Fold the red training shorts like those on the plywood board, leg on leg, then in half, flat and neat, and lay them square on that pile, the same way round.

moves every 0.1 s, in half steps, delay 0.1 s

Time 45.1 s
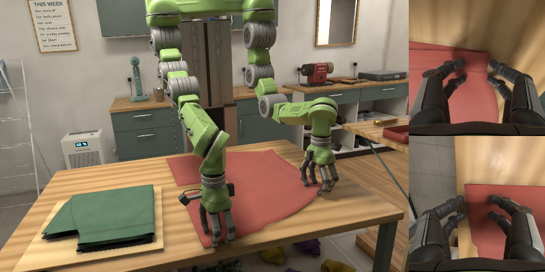C518 R502617399500600500467500594044t518470646i518530646m482530646r482470646e482533472 L590616454500600500538500407044t518530646i518470647m482470647r482530647e569562528

R500504503 L499506502
R500504503 L500504503
Ri500499500m500499500 L500504503
hold
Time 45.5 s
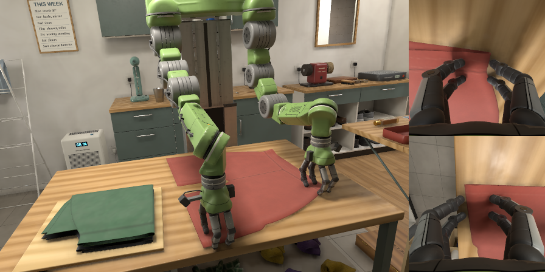C518 R502617399500600500467500594044t518470646i518531646m482531646r482470646e483533471 L590617454500600500538500407044t518530646i518471646m482471647r482530647e569562528

Li500499500m500499500
hold
R499502504t500503500i500497500m500498500r500502500 Lt500497500i500502500m500503500r500497500
R498502506t500505500i500496500m500496500r500505500 L499504504t500495500i500504501m500505500r500495500
R498502506i500496500m500496500 L498504506r500495500
